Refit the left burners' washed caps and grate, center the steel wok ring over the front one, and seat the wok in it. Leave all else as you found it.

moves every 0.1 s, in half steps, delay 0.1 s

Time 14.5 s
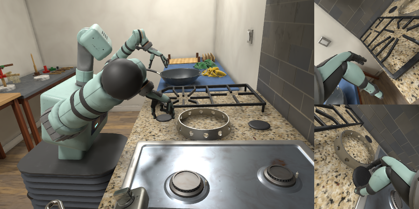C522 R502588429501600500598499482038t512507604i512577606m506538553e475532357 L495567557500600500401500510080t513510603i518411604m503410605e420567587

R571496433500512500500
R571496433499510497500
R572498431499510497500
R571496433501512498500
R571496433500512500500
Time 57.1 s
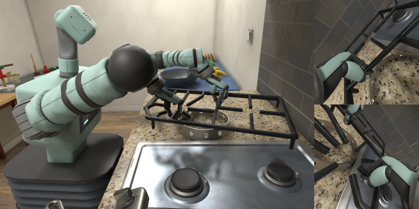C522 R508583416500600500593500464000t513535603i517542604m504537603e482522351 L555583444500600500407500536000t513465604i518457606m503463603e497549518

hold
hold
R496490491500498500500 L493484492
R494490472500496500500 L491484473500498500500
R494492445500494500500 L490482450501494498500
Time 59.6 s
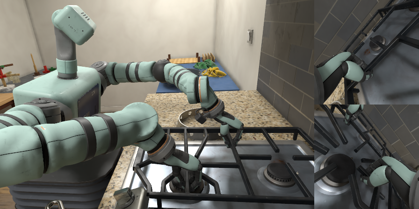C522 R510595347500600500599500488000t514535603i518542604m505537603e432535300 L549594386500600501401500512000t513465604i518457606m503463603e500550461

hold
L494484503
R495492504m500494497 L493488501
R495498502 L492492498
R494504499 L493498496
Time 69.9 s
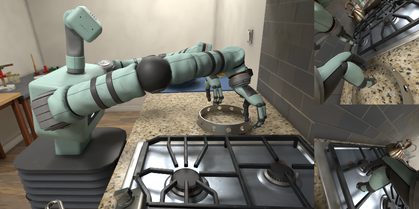C522 R570580410499600500538500408030t513518605i517561605m504560605e495532387 L550581458499600500462500593030t512482604i518440605m503439605e502555533

B503546515
B503535511
B502520506
hold
hold
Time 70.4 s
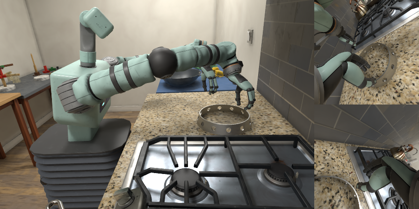C522 R572580427500600500541500409030t513518605i517561605m504560605e499532404 L551580474500600500460500592030t512482604i518440605m503439605e501555551

hold
hold
hold
hold
hold
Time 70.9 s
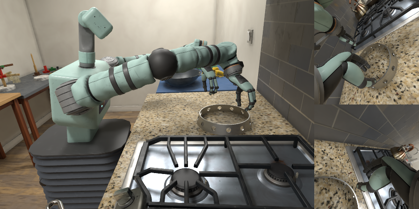C522 R572580426500600500541500409030t513518605i517561605m504560605e499532405 L551580474500600500460500592030t512482604i518440605m503439605e501555552

hold
hold
hold
R497510501 L498510504
R498526504 L499524506
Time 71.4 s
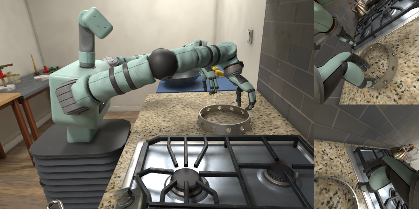C522 R572581425500600500541500409030t513518605i517561605m504560605e500532405 L551581473500600500460500592030t512482604i518440605m503439605e501556552

R500536504 L498534508
R500538504 L498536508500498500500
R498528504 L497526505
R496512500 L497512501
hold
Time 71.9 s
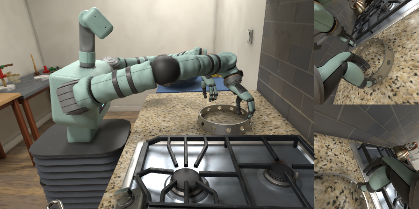C522 R573589427500600500541500409030t513518605i517561605m504560605e501537405 L551589475500600500459500591030t512482604i518440605m503439605e500560554

hold
hold
R497498501
hold
hold
L496496503
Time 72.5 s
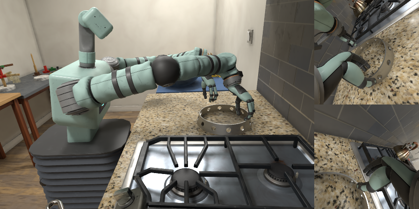C522 R573590427500600500541500409030t513518605i517561605m504560605e501537405 L551590475500600500459500591030t512482604i518440605m503439605e500560554

R497496501
hold
hold
R496496498
hold
R496500498 L496502498
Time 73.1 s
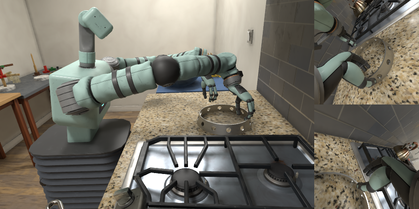C522 R573589427500600500541500409030t513518605i517561605m504560605e501537406 L551589475500600500459500591030t512482604i518440605m503439605e500560554

R496508498 L496510498
R496520495501500498500 L499520497
R496530495 L499528497
R497534496 L499534497499500497500
R496534498 L498534499
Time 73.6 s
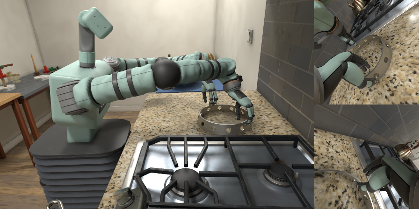C522 R573596426500600500541500409030t513518605i517561605m504560605e502541404 L551596475500600500459500591030t512482604i518440605m503439605e500565554

R496528500 L497528501
R496520500 L496520500
R498510499 L496512498
hold
R496498498
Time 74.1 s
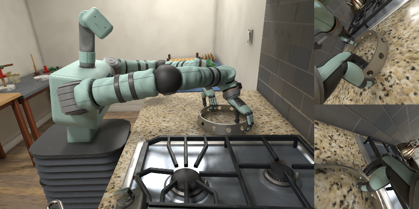C522 R573602426500600500541500409030t513518605i517561605m504560605e502544404 L551602475501600500459500591030t512482604i518440605m503439605e499568554

Rt500504500i500499501m500497500 Lt500498500i500502500m500502500
Rt500506500i500496501m500495500 Lt500496500i500505500m500504500
Ri500496500
Rt500505500i500494500m500495500 Lt500496500i500505500m500504500
Rt500504500i500494500m500495500 Lt500497500i500505500m500504500
Rt500504500i500494500m500495500 Lt500497500i500505500m500504500
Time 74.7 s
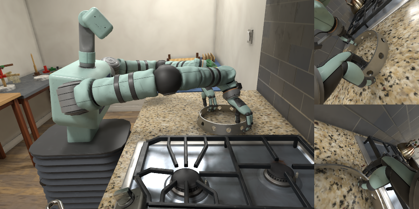C522 R573602426500600500541500409018t513524605i517556606m504555605e502544404 L551602475501600500459500591020t513478604i518445605m503443605e499568554

Rt499505500i500494500m500495500 Lt500497500i500505500m500504500
Rt499505500i500494500m500495500 Lt500497500i500505500m500504500
Rt500505500i500494500m500495500 Lt500497500i500505500m500504500
Rt500505500i500493500m500495500 Lt500496500i500505500m500504500
Rt500502500i500494500m500495500 Lt500496500i500500499m500504500
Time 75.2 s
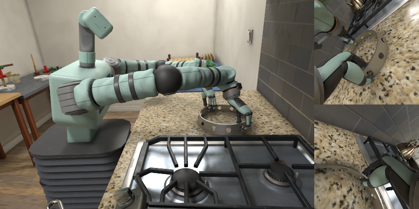C522 R573602426500600500541500409004t513530605i517547606m504547605e502544404 L551602475501600500459500591010t513474604i518452606m503450605e499568554

Rt500503499i500497499m500499500 L497498501t500496500i499500499m500504500
Rt501511496i500493497m500498498 Lt500496500m500499500
Rt502519492i499490495m500496497 Lt500496500m500499500
Rt503523490i499488494m500495497 Lt500496500
Ri499488494 Lt500496500
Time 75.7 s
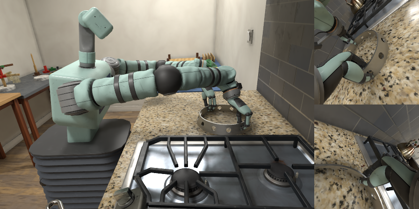C522 R573602426500600500541500409000t513532605i518542605m503543604e502544404 L551602475501600500459500591004t513468604i517451605m503450605e499568554

Rt502523490i498487494m500495498 Lt500496500
Ri498487494 Lt500496498i500503499m500502499
Lt501489495i500508497m501505498
Lt502482491i499513494m501508496
Lt502481491i499513494
Lt502482492
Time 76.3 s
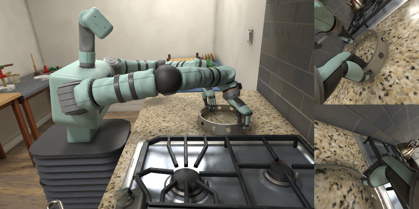C522 R573602426501600500541500409000t512532605i516542605m503542604e502544404 L551602475501600500459500591000t513464603i517453604m504452605e499568554

Li500512495m500506497
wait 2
R496492500 L498490499t502489495i500508497m500504498
R496482500 L498480499
R496464498 L496462498t502487495i500509497
R496446500 L496446498500500500500t502486494m500505498
R494430499 L496432500t503484493i500511496
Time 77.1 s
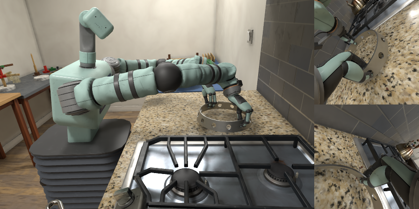C522 R573596426500600500541500409000t512532605i516542605m503542604e501540404 L552596475500600500459500591000t513465604i517453605m504452605e500564554

R494426499 L496428500t503482492i499512495m500506498
R496440500 L496442498m500506497
R497460501 L498460499m500507497
R497480501 L498478499t503482492
hold
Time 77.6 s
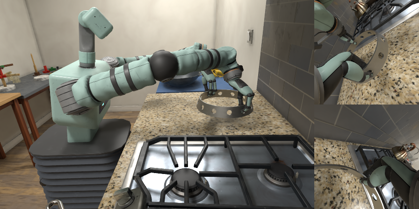C522 R573583426500600500541500409000t512532605i516542605m503542604e500533405 L551583475500600500459500591000t513465604i516453605m503452605e500557553

R496494500
hold
L496494500
B496494495
B489484487
B482473479
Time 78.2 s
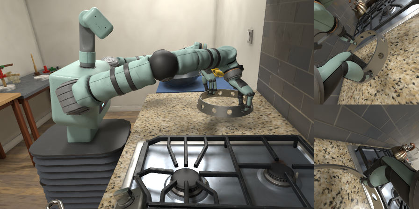C522 R572584424500600499540499408000t512532605i516542605m503542604e496533400 L551584473500600499460501592000t513465604i516454605m503452605e500557548

B475464471
B470457465
B467453462
B466451460
B466452461
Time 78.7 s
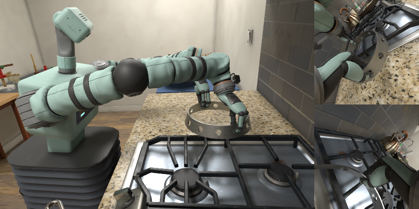C522 R547583380501600500528500404000t512532605i516542605m503542604e469533366 L532583431500600500472500596000t513465604i516454605m503452605e492557513

B469456464
B473461468
B479469475
B486480484
B494491492
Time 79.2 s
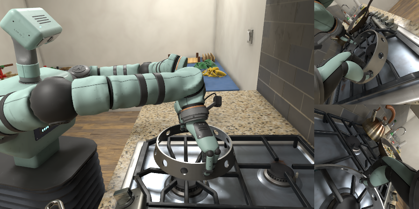C522 R519583343501600501516500401000t512532605i516542605m503542604e444533342 L511583395501600501484499599000t513465604i516454605m503452605e482557484

hold
hold
R497494501
hold
hold
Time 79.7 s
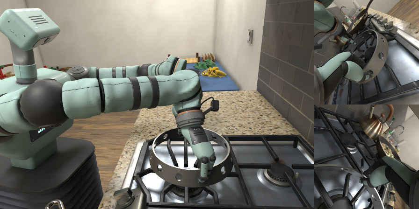C522 R519584343500600500516500401000t512532605i516542605m503542604e443533341 L511584395500600500485500599000t513465604i516454605m503452605e482557484

hold
hold
hold
R498494499500496500500 L494496499500496500500
R498494495500492500500 L486494493500492500500
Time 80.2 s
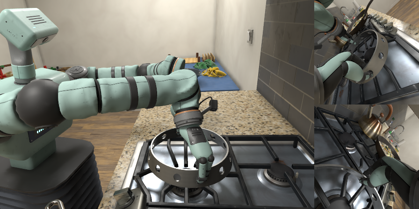C522 R519583342500600500516500401000t512532605i516542605m503542604e442533341 L511584395500600500484500599000t513465604i516454605m503452605e482557484

R501492489501486498500 L477492484500486500500
R503492486503482499500 L471494478500482500500
R506494485502480501500 L470496475500480500500
R507496486500478500500 L471496474498478499500
R506500488500480500500 L473502477498480499500
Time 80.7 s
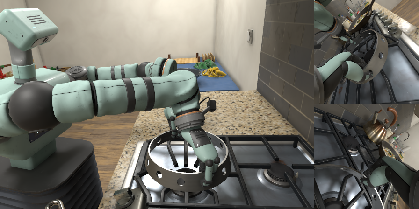C522 R521583339500600500531500405000t512532605i516542605m503542604e441533336 L505583389500600500469500595000t513465604i516454605m503452605e482554481

R502506492500484500500 L476506481500486500500t502482492
R500506496501490498500t501523490i500488494m501495497 L483506489500490500500
R499502497 L491504495
R496498500500498500500 L496500500
R495496502
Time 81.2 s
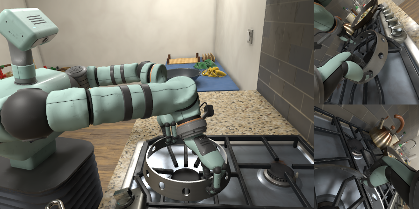C522 R522585337501600500541500409000t511532605i515542605m503542604e440535334 L501586385500600500459500591000t512464604i516453605m503452605e482554479

hold
hold
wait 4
Li501513494
hold
hold
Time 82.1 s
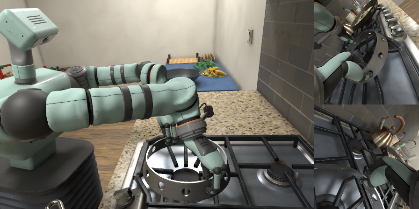C522 R522586337501600500541500409000t511532605i515542605m503542604e440535334 L501586385500600500460500591000t513465604i518454605m503452605e482554479

R496498500 L497500501i498511495
R496502500 L497504501
R497506501 L496508503
R496508503 L496508503
R496508503 L499508502
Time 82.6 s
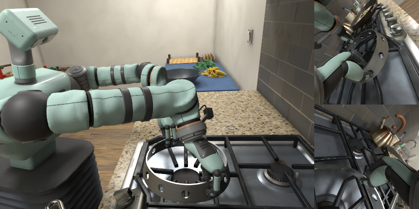C522 R522588337501600500541500409000t511531605i515542605m503542604e441536333 L501588385500600500460500591000t513464604i519453605m503452605e482555480

R496504500 L497504501
R496500500 L496500500
L496498500
hold
hold
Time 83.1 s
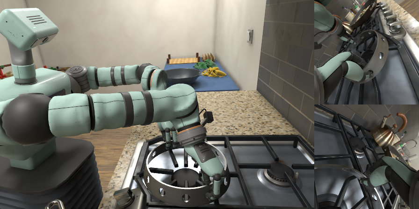C522 R522589337501600500541500409000t511532605i515542605m503542604e441537333 L501590385500600500460500591000t513464604i518453605m503452605e482556480

R497500501t501518493i501491496m501497498 L499500502t502487494i499509496m500505497
Rt500506498i501497499m500499499 Lt501495498i500503499m500502499
Rt500499500i500501500m500501500 Lt500501500i500499500m500499500
R497498501t500498500 Lt500501500i500499500m500499500
Rt500498500i499501500m500502500 L497498501t500502500i500498500m500498500
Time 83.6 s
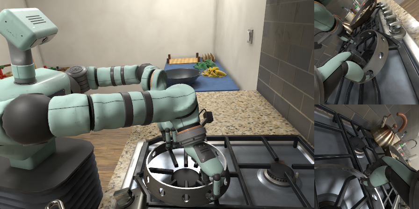C522 R522590337501600500541500409001t511530605i515544606m503543604e441537333 L501590386500600500460500591002t513466604i519452605m503451605e482557480

Rt500498500i499502500m500502500 Lt500502500i500498500m500498500
Rt500495499i499506500m500506500 Lt500507500i500494500m500495500
Rt501490500i500514499m500512501 Lt500515500i500489500m500490500
Rt501489500i502516500m500514502 Li499490500
Rt501493500i502511500m500511501
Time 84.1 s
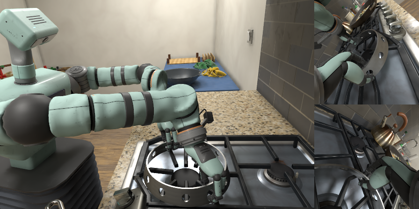C522 R522590337500600500541500409021t512521605i515556605m503554605e441537333 L501590386500600500460500591024t513478604i519442605m503442605e482556480

Ri502505500 Lt500504500
hold
Ri501500500
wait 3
R496488500 L497490501
R496476500t500497500i500503500m500504500 L497480501
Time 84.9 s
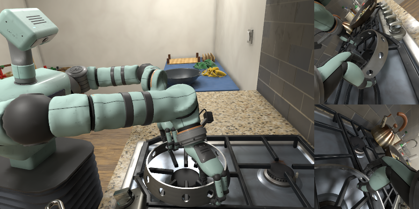C522 R522589337500600500541500409030t512518604i517560605m503560605e441537333 L501590386500600500460500591030t513482604i518439605m503440605e482556480

R493462501500506500500t500495500i500505500m500506500 L497464505
R487452500500512500500 L498454512500504500500t500503500i500497500m500496500
R472456501500520500500 L498454530500510500500t500505500i500495500m500495500
R460464499500528500500 L497462550500516500500
R449478498500532500500 L496476568500520500500
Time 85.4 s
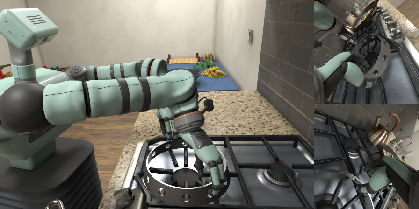C522 R518580337501600500530500405039t512513604i517565605m503566605e439529334 L501580390500600500464501593037t513485604i518436605m503436605e481551485

R442490499499534502500 L497488580502522501500
R440496498499536502500 L496494586502524501500
R440496498499536502500 L496496586500524500500
R445496497501532503500 L497498575500520500500
R456498498502526501500 L497498562502516501500
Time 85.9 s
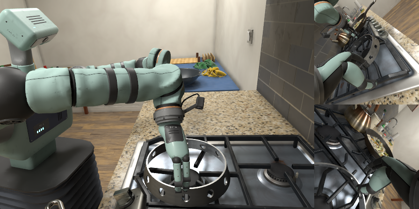C522 R503578336500600500498500400040t512513604i517565605m503566605e434524330 L500578412501600499485501599040t513487604i518435605m503435605e477554504

R471498499500516500500 L497498537502510501500
R485498499499508502500e502510496 L497498514
Re504510500 L497498505502502501500
R496500498
hold
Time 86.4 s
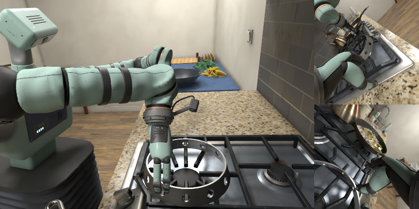C522 R498578336500600500487500401040t512513604i517565605m503566605e433523329 L500578419500600500492500600040t513487604i518435605m503435605e475554508

hold
hold
R498496499 B500502500
B499506500
B499510501
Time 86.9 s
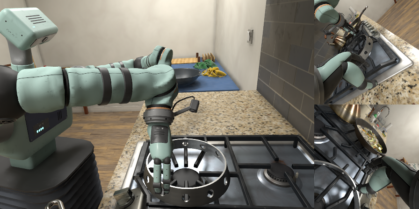C522 R498578336500600500487500401040t512513604i517565605m503566605e433524330 L500578420500600500491500600040t513487604i518435605m503435605e475554509

B499514501
B498519501
B498523502
B497526502
B497530502
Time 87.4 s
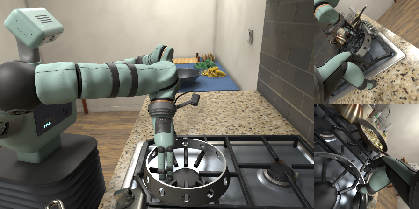C522 R501578348500600500488500401040t512513604i517565605m503566605e436523341 L502578432500600500491500600040t513487604i518435605m503435605e476554521

B497534502
B496538503
B496541503
B496544503
B495548504
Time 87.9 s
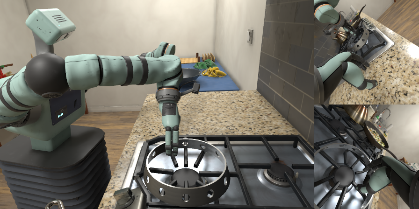C522 R506578374500600500489500401040t512513604i517565605m503566605e441523363 L506578458500600500490500599040t513487604i518435605m503435605e479554543

B494551504
L498496504 B494554504
B495557504
B494559504
R499498502 B494561504
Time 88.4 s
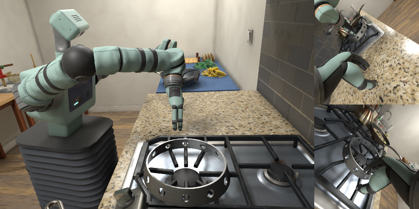C522 R512578404500600500490500400040t512513604i517565605m503566605e447523395 L511578487500600500488500599040t513487604i518435605m503435605e483554576

B494564505
B493566505
B493568505
B493569505
B493570505
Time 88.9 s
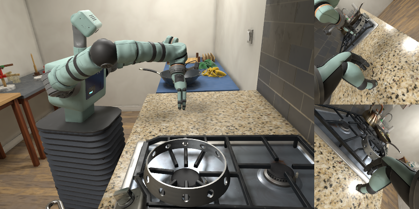C522 R519578443500600500492500400040t512513604i517565605m503566605e454523433 L516578527500600500486500599040t513487604i518435605m503435605e487554614

B492571505
B492572505
B493573506
B493573506
B492573505
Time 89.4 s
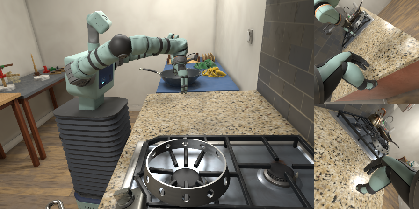C522 R525578487500600500494500400040t512513604i517565605m503566605e461523475 L521578570500600500484500599040t513487604i518435605m503435605e490554657

B492573505
B493573505
B493572505
B493572505
B493571506
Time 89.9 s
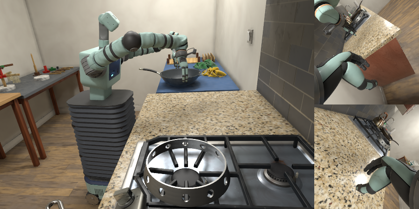C522 R531578530500600500496500400040t512513604i517565605m503566605e467524517 L526578613500600500482500598040t513487604i518435605m503435605e492554700

B493569505
B493567505
B493566505
B493564505
B494562504
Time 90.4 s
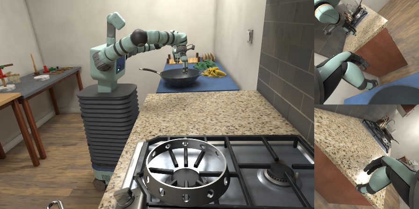C522 R536578570500600500498500400040t512513604i517565605m503566605e472523556 L528578654500600500480500598040t513487604i518435605m503435605e493554739

B494559504
B494557504
B494554504
B495551504
B495548504
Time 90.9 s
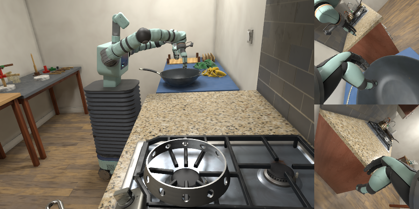C522 R539578604500600499500499400040t512513604i517565605m503566605e476524589 L530578687500600500479500598040t513487604i518435605m503435605e494554772

B496545503
B496542503
B496538503
B496535502
B497531502
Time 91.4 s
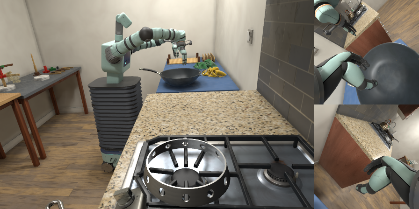C522 R541578628500600499501499400040t512513604i517565605m503566605e478524612 L531578712500600500478500598040t513487604i518435605m503435605e494554796

B498527502
B498523502
B498519501
B498514501
B499510501
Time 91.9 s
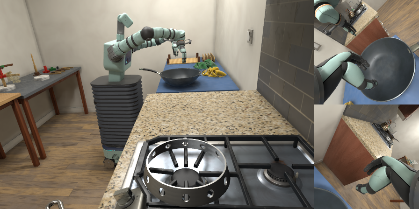C522 R542578641500600499502499400040t512513604i517565605m503566605e479524625 L532578725500600500477500597040t513487604i518435605m503435605e494554808

L496496495500500500500 B499507501
hold
hold
hold
R497510501 L496510500
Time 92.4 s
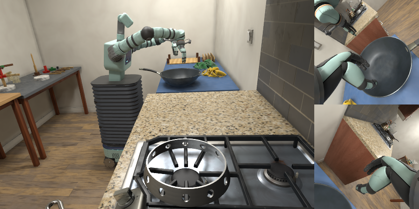C522 R542578643500600500502500400040t512513604i517565605m503566605e479524627 L532578726500600500477500597040t513487604i518435605m503435605e494554810

R496526507500498500500 L492526507500498500500
R495548513 L489548512
R495568518500498500500 L487566516500498500500
R494576520501496498500 L486574518500496500500
R494574520501496498500 L485574517
